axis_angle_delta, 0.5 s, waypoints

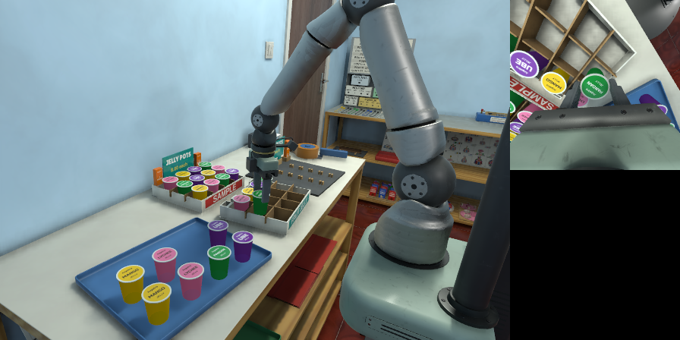R 442 -64 858, 0 0 -100, -77 64 0, 53. Base. Camera 49 720 1262, 44 -83 -35, -87 -48 4

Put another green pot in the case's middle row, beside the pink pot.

position: 0.0 0.0 -2.9; rotation: -0.12 0.71 -0.69 0.6; gripper: 4.0
base: 0.0 0.0 0.0
